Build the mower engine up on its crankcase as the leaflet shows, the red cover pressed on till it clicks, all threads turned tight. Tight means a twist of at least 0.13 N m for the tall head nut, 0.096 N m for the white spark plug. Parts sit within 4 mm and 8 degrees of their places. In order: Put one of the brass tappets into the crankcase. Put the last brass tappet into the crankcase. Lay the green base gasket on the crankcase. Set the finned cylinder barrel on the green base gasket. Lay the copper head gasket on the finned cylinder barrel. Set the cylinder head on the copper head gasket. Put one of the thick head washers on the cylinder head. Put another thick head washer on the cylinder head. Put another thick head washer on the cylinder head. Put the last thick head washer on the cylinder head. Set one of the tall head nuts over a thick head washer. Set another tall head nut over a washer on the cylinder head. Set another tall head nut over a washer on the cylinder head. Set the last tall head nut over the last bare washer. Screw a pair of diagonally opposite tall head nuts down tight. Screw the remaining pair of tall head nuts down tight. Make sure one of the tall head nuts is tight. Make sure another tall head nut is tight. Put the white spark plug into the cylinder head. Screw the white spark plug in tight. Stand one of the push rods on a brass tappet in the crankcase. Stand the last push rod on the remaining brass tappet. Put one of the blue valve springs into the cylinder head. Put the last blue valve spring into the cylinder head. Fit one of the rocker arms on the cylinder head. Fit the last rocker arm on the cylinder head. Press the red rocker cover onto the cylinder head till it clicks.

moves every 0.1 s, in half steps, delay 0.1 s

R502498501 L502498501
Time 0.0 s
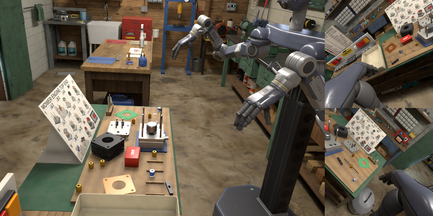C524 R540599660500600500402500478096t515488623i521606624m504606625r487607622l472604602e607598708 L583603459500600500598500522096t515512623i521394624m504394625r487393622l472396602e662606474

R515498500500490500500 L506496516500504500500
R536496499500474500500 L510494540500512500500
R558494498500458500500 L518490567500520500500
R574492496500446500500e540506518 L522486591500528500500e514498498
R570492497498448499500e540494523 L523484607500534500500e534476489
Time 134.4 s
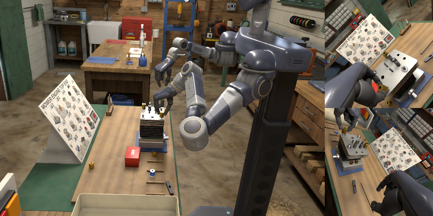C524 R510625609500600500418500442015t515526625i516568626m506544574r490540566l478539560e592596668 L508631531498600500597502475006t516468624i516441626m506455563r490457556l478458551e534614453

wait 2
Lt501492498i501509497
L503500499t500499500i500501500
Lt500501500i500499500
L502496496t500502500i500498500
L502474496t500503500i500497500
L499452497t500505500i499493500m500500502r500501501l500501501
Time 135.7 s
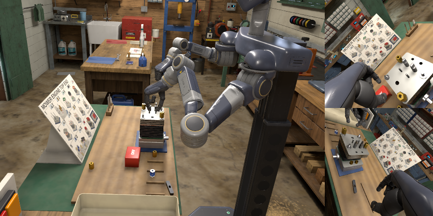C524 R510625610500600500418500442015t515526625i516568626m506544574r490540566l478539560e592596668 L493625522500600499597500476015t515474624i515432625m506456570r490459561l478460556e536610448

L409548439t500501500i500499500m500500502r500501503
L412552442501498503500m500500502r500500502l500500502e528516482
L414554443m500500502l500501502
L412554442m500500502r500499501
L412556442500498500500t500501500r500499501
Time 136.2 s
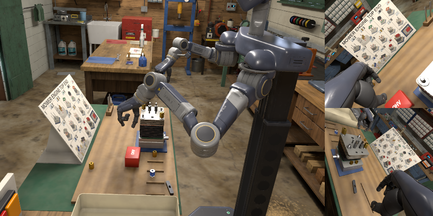C524 R510625609500600500418500442015t515526625i516568626m506544574r490540566l478539560e592596668 L465641505501600500597499477017t515475624i515431625m506456573r490460565l478461559e542614444

L414556443
L414554443t500501500i500499500m500500501e486496511
L415552446e479492517
L418550447500498504500t500501500e474492523
L437548460
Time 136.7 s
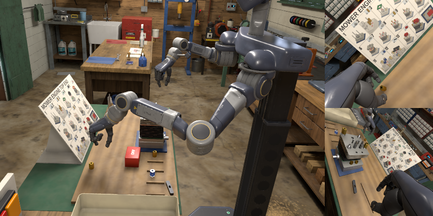C524 R510625609500600500418500442015t515526625i516568626m506544574r490540566l478539560e592596668 L442656490501600500598499478018t515476624i515430625m506456574r490460566l478461559e537613448

L460546473
L482544487
L495538498
L501522503
hold
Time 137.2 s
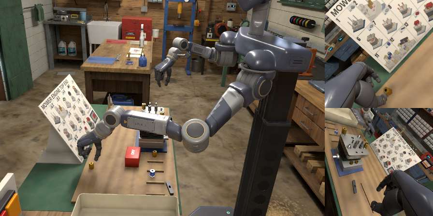C524 R510625609500600500418500442015t515526625i516568626m506544574r490540566l478539560e592596668 L437665488500600500598500478019t515477624i515430625m506456574r490460566l478461559e536615453

hold
L503498499
L503502499500498500500
L503512499500492500500
L503524499500488500500
L504528500500488500500
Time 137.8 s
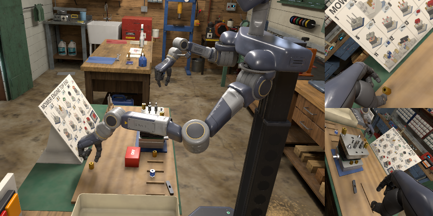C524 R510625609500600500418500442015t515526625i516568626m506544574r490540566l478539560e592596668 L437667488500600500598500482019t515477624i515430625m506456574r490460566l478461559e536616453

L504526500500488500500t500495500i499503500
L503516499i499504500
Lt500495500i500504500
L503500499t500495500i500505500
Lt500496500i500505500
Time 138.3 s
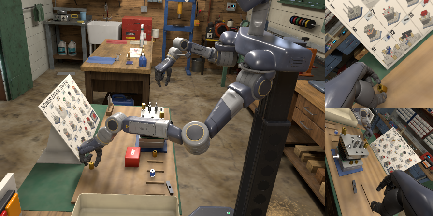C524 R510625609500600500418500442015t515526625i516568626m506544574r490540566l478539560e592596668 L438672488500600500599500489011t515471624i515433625m506456574r490460566l478461559e536618454

Lt500496500i500505500
Lt500496500i501505500
Lt500499500i500502500
Lt501494498i501506498m500500499r500500499
Lt501488496i502511496m500500497r500500497l501500497
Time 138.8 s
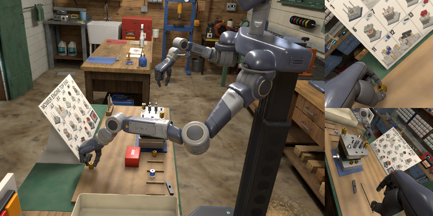C524 R510625609500600500418500442015t515526625i516568626m506544574r490540566l478539560e592596668 L438672488500600500599500489005t515468624i515438625m507456574r490460565l478461559e536618454

L504496500t501486495i502514495
L515474511m500500497r500500497
L529448524500502500500t501486496m500500497r500500497l501499498e506490481
L551432543500504500500m500500497l501499498e511490476
L571426561500506500500m500500497r500500497l500500498e514496478
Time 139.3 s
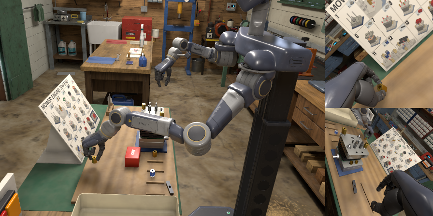C524 R510625609500600500418500442015t515526625i516568626m506544574r490540566l478539560e592596668 L444663493500600500599500487004t515467624i515439625m507456569r490460561l479460555e538617451

L580424570500506500500m500500497l500500498e509496484
L582424570501506498500m500500497r500499497l500500498
L580422570501506498500
L580422570501506498500m500500497l500499498
L581422572501508498500r499499499e473474512
